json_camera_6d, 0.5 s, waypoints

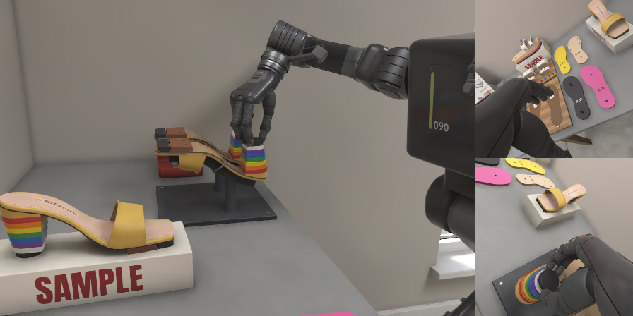R 36 -44 828, -2 97 25, -72 16 -67, 28, tips 15 25 124, 24 69 126, 6 68 125, -10 40 59, -21 40 54. L 272 -72 376, -1 96 27, 94 -8 32, 96, tips 15 12 123, 21 -106 124, 4 -106 125, -13 -107 122, -28 -104 102. Base. Camera 343, 1 -96 -27
{"right": {"position": [0.036, -0.044, 0.828], "rotation": [0.690, 0.198, -0.696, -0.723, 0.157, -0.673], "gripper": 0.028, "thumb": [0.015, 0.025, 0.124], "index": [0.024, 0.069, 0.126], "middle": [0.006, 0.068, 0.125], "ring": [-0.010, 0.040, 0.059], "little": [-0.021, 0.040, 0.054]}, "left": {"position": [0.272, -0.072, 0.376], "rotation": [-0.332, -0.255, 0.908, 0.943, -0.081, 0.322], "gripper": 0.096, "thumb": [0.015, 0.012, 0.123], "index": [0.021, -0.106, 0.124], "middle": [0.004, -0.106, 0.125], "ring": [-0.013, -0.107, 0.122], "little": [-0.028, -0.104, 0.102]}, "base": [0.000, 0.000, 0.000]}

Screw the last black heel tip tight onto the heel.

{"right": {"position": [0.036, -0.044, 0.827], "rotation": [-0.267, 0.253, -0.930, -0.963, -0.096, 0.251], "gripper": 0.013, "thumb": [0.016, 0.037, 0.122], "index": [0.023, 0.063, 0.124], "middle": [0.006, 0.062, 0.123], "ring": [-0.010, 0.041, 0.057], "little": [-0.021, 0.040, 0.052]}, "left": {"position": [0.272, -0.072, 0.376], "rotation": [-0.332, -0.257, 0.908, 0.943, -0.081, 0.322], "gripper": 0.096, "thumb": [0.015, 0.012, 0.123], "index": [0.021, -0.106, 0.124], "middle": [0.004, -0.106, 0.125], "ring": [-0.013, -0.107, 0.122], "little": [-0.028, -0.104, 0.102]}, "base": [0.000, 0.000, 0.000]}
